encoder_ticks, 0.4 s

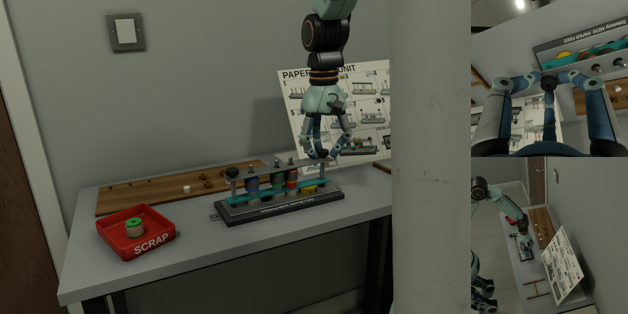R joints 7 20 119 2 33 -50, 399 -50 107, 0 0 -100, 74 67 0, 33, tips 0 -25 147, 22 13 147, -21 12 147. Torso joints 271. Base. Camera -199 371 357, 89 -31 -34, -36 -93 -7
2125,2276,3404,2065,2420,1479,33,0,-25,147,22,13,147,-21,12,147,271,0,0,2048

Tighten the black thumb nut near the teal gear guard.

2123,2277,3403,2058,2422,873,33,0,-24,147,21,12,146,-21,12,147,271,0,0,2048
